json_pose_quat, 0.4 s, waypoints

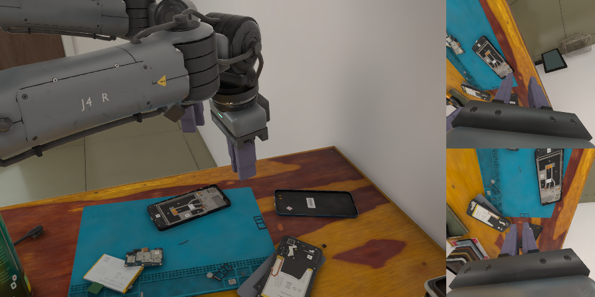R 384 -75 153, 14 3 -99, -11 99 2, 13. L 353 138 126, 5 -23 -97, 59 79 -16, 34. Base. Camera 201 -550 513, 25 80 -54, 95 -30 0
{"right": {"position": [0.384, -0.075, 0.153], "rotation": [0.072, -0.055, 0.996, 0.012], "gripper": 0.013}, "left": {"position": [0.353, 0.138, 0.126], "rotation": [0.060, 0.307, 0.944, -0.103], "gripper": 0.034}, "base": [0.000, 0.000, 0.000]}

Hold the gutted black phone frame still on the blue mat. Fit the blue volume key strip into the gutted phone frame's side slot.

{"right": {"position": [0.318, -0.065, 0.087], "rotation": [0.116, -0.091, 0.989, 0.018]}, "left": {"position": [0.282, 0.066, 0.083], "rotation": [0.128, 0.487, 0.851, -0.150]}}
